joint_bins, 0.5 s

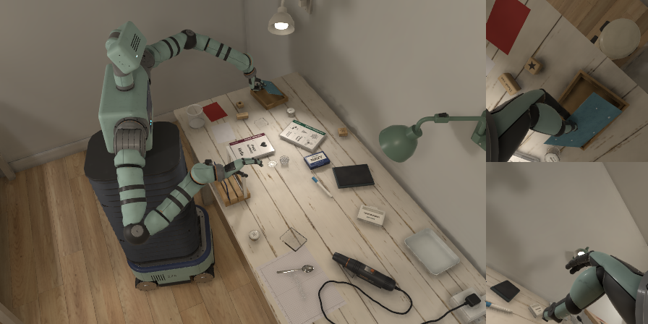R joints -4 58 -6 138 0 -47 86, 460 -295 272, 76 13 -64, 65 -6 76, 73, tips 13 -3 104, 18 82 105, 3 82 106. L joints 66 65 -82 69 98 -49 -127, 612 426 88, 83 17 -53, 48 26 84, 0, tips 12 -34 105, 14 -45 106, 5 -38 54. Torso joints 270. Base. Camera 364 -1342 1462, 4 67 -74, 99 -12 -6

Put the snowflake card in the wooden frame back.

128 128 128 128 127 128 128 231 128 128 128 128 128 128 128 128 128 126 114 121 107 136 136 129 0 128 128 128 128 128 128 128 128 128 128 128 128 128
